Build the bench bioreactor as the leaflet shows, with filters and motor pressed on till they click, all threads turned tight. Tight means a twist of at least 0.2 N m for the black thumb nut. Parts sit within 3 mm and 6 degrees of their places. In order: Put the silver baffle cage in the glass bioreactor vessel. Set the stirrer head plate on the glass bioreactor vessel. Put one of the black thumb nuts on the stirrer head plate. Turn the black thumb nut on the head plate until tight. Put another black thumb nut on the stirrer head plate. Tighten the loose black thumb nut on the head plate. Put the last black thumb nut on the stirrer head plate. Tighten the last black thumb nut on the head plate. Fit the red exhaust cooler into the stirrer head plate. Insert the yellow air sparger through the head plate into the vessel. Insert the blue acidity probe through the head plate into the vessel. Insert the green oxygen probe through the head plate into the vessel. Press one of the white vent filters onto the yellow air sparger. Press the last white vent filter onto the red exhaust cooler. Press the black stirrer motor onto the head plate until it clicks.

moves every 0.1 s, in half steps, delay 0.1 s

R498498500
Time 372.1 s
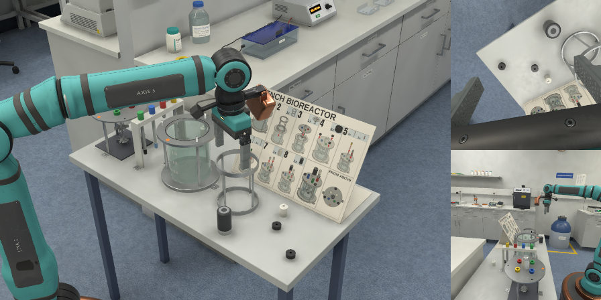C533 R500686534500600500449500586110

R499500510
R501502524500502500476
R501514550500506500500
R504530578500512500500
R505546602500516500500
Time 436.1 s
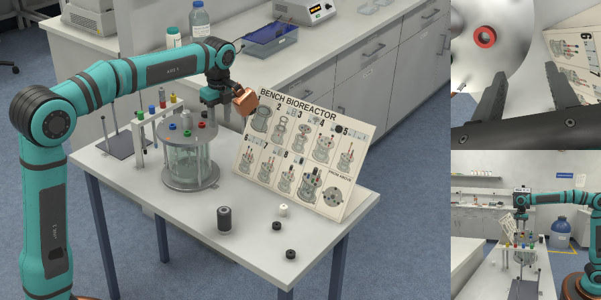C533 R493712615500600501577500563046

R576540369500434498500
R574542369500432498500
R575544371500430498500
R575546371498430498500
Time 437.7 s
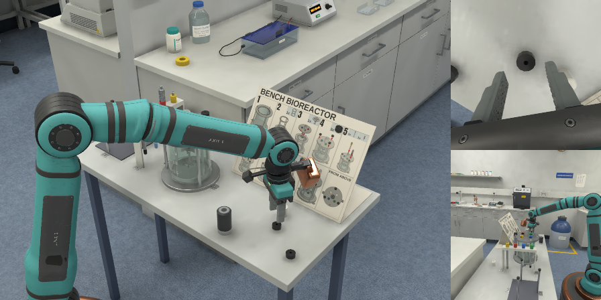C533 R531751552500600500471499596046

hold
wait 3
R496498502
hold
hold
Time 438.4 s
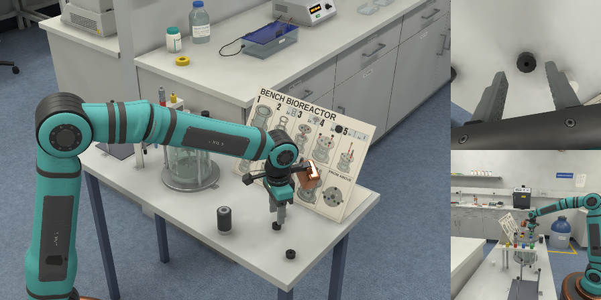C533 R531752552500600501470500595046

hold
hold
R498512502
R500526502
R500544502
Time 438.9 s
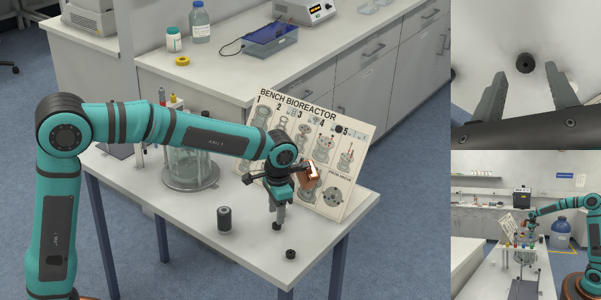C533 R531752552500600501470500595046

R500550500
R498544498
R498532498
R498518500
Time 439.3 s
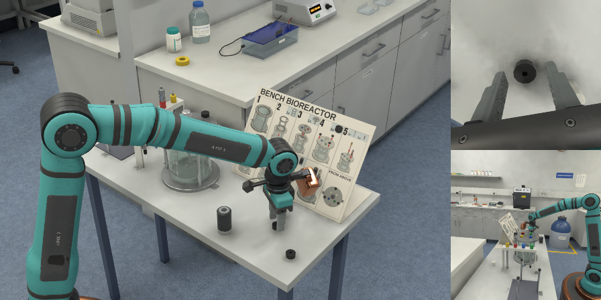C533 R531760552500600500470500595046

hold
hold
R498498500500500500460
R498498500500500500460
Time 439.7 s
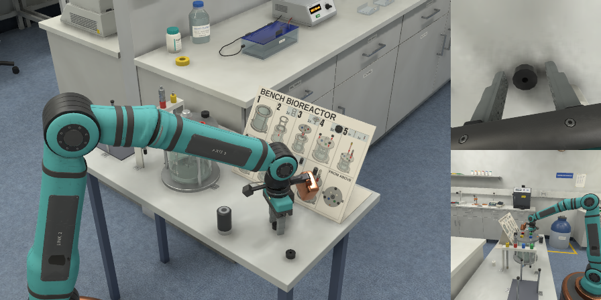C533 R531762552500600501470500595046

R498496500500500500462
hold
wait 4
R496484500500494500500
R492468505500484500500
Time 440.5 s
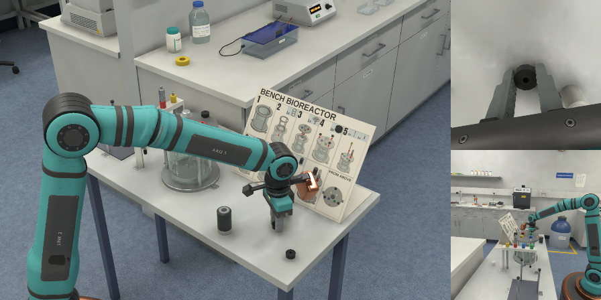C533 R531762552500600501470500595024

R478446518500464500500
R461428532500440500500
R443416548500412500500
R430410560500390500500
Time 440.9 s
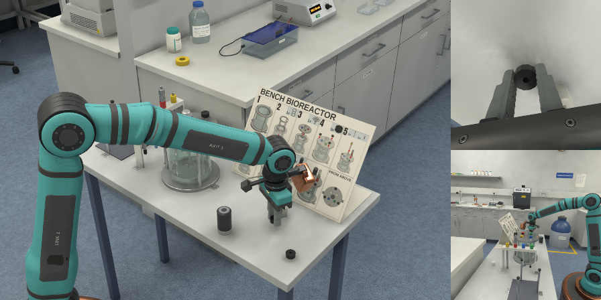C533 R529756555500600500456500590024

R423412567500374500500
R419414569500364500500
R421420569500360500500
R421424567500358502500
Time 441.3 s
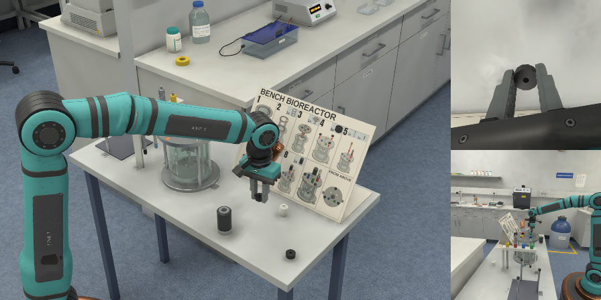C533 R518742564501600500411501546024

R423428565500358502500
R425430565500358502500
R425430565500360502500
R425430565500360502500
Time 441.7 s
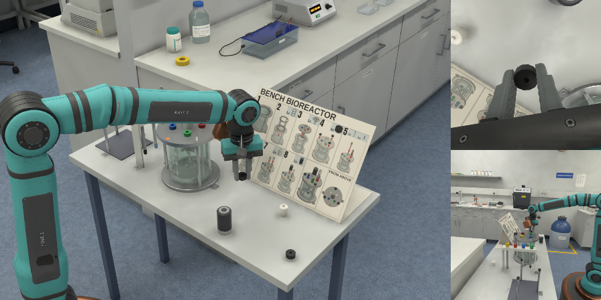C533 R506731575501600500405500470024

R423430567500360500500
R421428567500358500500
R417426571500358500500
R413426574500362500500
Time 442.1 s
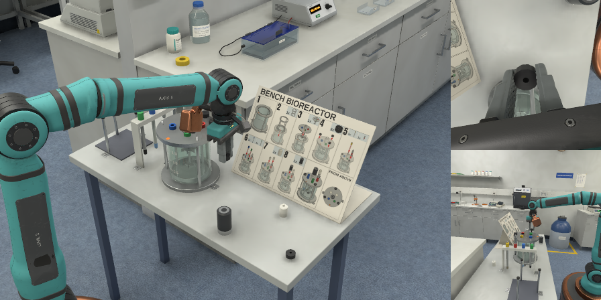C533 R494720585501600500452500412024

R413432574498374500500
R419442571500390500500
R430462560500414500500
R445482546500436502500
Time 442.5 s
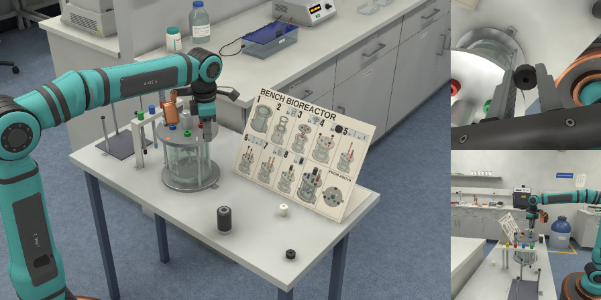C533 R481710596501600500521499402024

R465506528500460502500
R481520514
R492522503500490500500
hold
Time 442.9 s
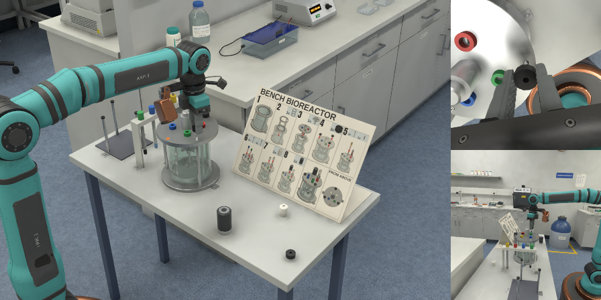C533 R474709603500600500548500412024

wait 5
R500498498
R500498496
hold
hold
